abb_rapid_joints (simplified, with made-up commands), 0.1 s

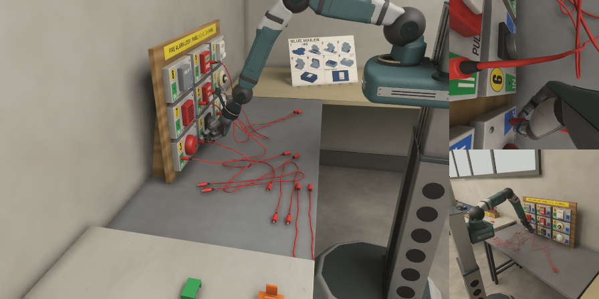R joints -12 67 90 -10 138, 695 149 883, 70 56 -44, -6 -56 -83, 1, tips 13 36 125, 16 59 126, 7 46 63. Torso joints 796. Base. Camera 155 1236 1442, 34 -83 -45, -93 -36 -4
MoveAbsJ [-12.2,67.3,90.1,-9.6,138.0], v10, fine, tool0;
g_MoveTo 0.8;
Set_thumb [13.2,36.3,124.7];
Set_index [15.7,58.7,126.1];
Set_middle [6.9,45.5,63.0];
Set_torso [795.8];
Set_base [0.0,0.0,0.0];

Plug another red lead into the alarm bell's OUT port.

MoveAbsJ [-12.3,67.9,89.7,-11.0,138.6], v60, fine, tool0;
g_MoveTo 0.0;
Set_thumb [17.6,51.1,119.8];
Set_index [18.7,41.4,119.9];
Set_middle [6.9,45.5,62.8];
